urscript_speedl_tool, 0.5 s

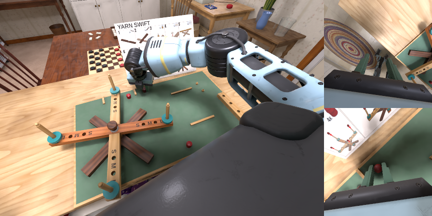R -92 481 513, 4 96 29, 99 0 -14, 23. L -405 288 -49, 1 100 1, 64 -1 77, 49. Base. Head -30 51. Camera 1311, 0 78 62, 100 0 0

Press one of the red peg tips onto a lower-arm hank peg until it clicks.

speedl(in_tool([0.013, -0.004, -0.050, 0.00, 0.00, 0.00]), a=5) # right
rq_move(226) # right
speedl(in_tool([0.000, 0.000, 0.000, 0.00, 0.00, 0.00]), a=5) # left
rq_move(141) # left
set_base([0.000, 0.000, 0.000])
set_head([0.00, 0.00])
